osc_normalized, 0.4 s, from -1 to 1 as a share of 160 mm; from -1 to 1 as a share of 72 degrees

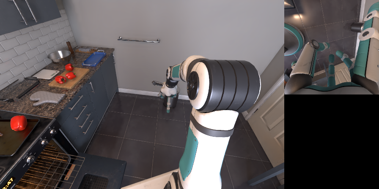R 593 -173 1098, 33 -9 -94, 2 -99 10, 28, tips 0 -22 147, 111 -36 131, 13 17 146, -13 17 146, -111 -36 131. Base. Head -16 41. Camera 24 162 1678, 72 -21 -66, -28 -96 0

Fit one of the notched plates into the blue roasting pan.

[0.000, -0.002, 0.000, 0.000, 0.000, 0.000, 0.65, 0.000, 0.000, 0.000, 0.000, 0.000, 0.000, 0.000, 0.000, 0.000, 0.000, 0.000, 0.000, 0.000, 0.000, 0.000, 0.140, -0.049, 0.014, 0.000, 0.000]
